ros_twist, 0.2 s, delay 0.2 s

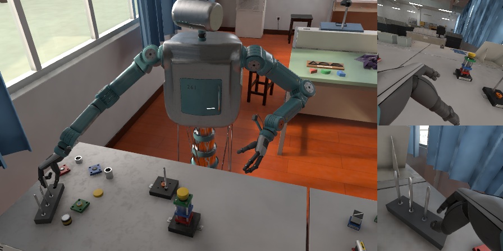R 572 -608 863, 46 13 -88, 34 -94 4, 13, tips 15 27 124, 15 67 126, 6 44 74. L 401 212 935, 20 -76 -62, -97 -26 0, 96, tips 15 12 123, 21 -106 124, 4 -106 125. Base. Camera 1407 166 1770, -82 -15 -55, -16 99 -4

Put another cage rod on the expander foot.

right_twist: {linear: {x: 0.040, y: 0.020, z: -0.016}, angular: {x: 0.00, y: 0.00, z: 0.00}}
right_gripper: {position: 0.005}
right_thumb: {thumb_x: 0.000, thumb_y: 0.026, thumb_z: -0.005}
right_index: {index_x: 0.000, index_y: -0.022, index_z: -0.010}
right_middle: {middle_x: 0.001, middle_y: 0.000, middle_z: -0.007}
left_twist: {linear: {x: 0.000, y: 0.000, z: 0.000}, angular: {x: 0.00, y: 0.00, z: 0.00}}
left_gripper: {position: 0.096}
left_thumb: {thumb_x: 0.000, thumb_y: 0.000, thumb_z: 0.000}
left_index: {index_x: 0.000, index_y: 0.000, index_z: 0.000}
left_middle: {middle_x: 0.000, middle_y: 0.000, middle_z: 0.000}
cmd_vel: {linear: {x: 0.000, y: 0.000}, angular: {z: 0.00}}
